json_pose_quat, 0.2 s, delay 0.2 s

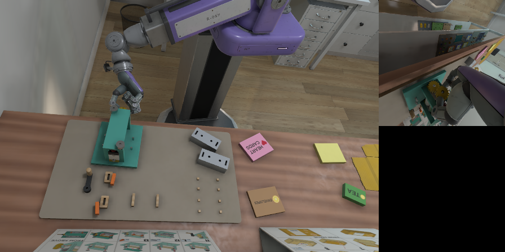R 282 -492 72, 84 -47 -27, 29 81 -50, 6, tips 18 28 104, 18 67 105, 7 32 69, -8 29 64, -17 31 56. Base. Camera 810 -515 766, -53 28 -81, 23 96 18
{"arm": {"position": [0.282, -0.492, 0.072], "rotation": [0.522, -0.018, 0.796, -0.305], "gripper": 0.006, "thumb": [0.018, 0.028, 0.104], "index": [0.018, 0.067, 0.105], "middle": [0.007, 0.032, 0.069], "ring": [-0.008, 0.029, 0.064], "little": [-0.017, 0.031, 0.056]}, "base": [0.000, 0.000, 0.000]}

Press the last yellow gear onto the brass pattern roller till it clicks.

{"arm": {"position": [0.292, -0.494, 0.073], "gripper": 0.000, "thumb": [0.018, 0.033, 0.102], "index": [0.019, 0.061, 0.103], "middle": [0.007, 0.032, 0.070], "ring": [-0.008, 0.029, 0.063], "little": [-0.017, 0.031, 0.058]}}
